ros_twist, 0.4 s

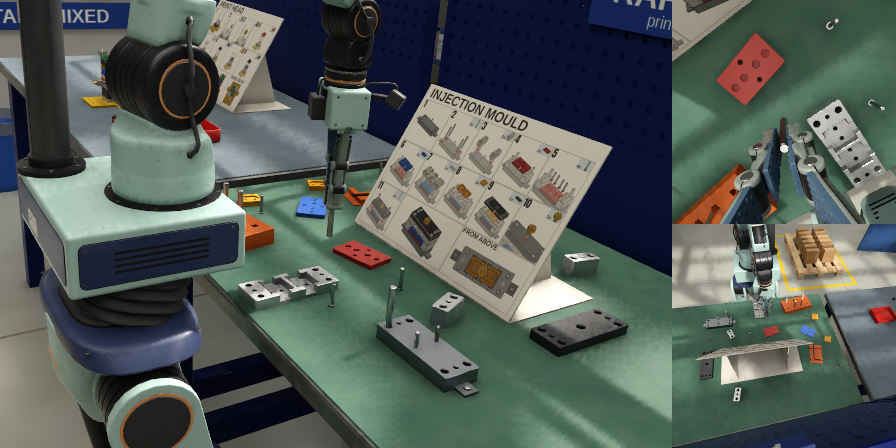R 334 54 130, -1 2 -100, -31 -95 -1, 9. Base. Camera -287 -876 548, 52 76 -39, 84 -53 8

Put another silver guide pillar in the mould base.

twist: {linear: {x: 0.075, y: -0.265, z: -0.001}, angular: {x: 0.01, y: 0.00, z: 0.05}}
gripper: {position: 0.000}
cmd_vel: {linear: {x: 0.000, y: 0.000}, angular: {z: 0.000}}
